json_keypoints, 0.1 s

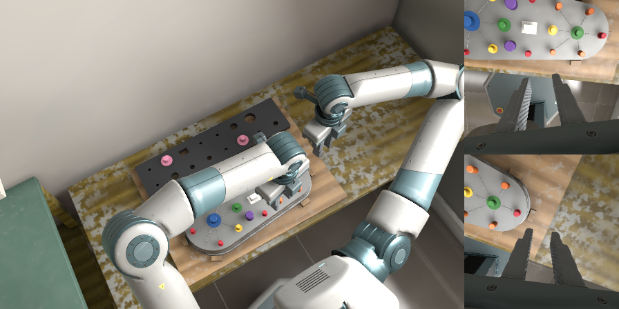R 350 -356 150, 0 0 -100, 0 -100 0, 28. L 318 -162 180, 0 0 -100, 0 -100 0, 34. Base. Camera 37 157 1292, 37 -26 -89, -69 -72 -8
{"right": {"points": [350.4, -355.8, 270.2, 350.2, -332.1, 150.1, 350.1, -380.5, 150.3]}, "left": {"points": [317.7, -162.9, 300.1, 317.7, -189.6, 180.0, 317.9, -135.3, 180.2]}, "base": [0.0, 0.0, 0.000]}

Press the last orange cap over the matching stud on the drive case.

{"done": true}
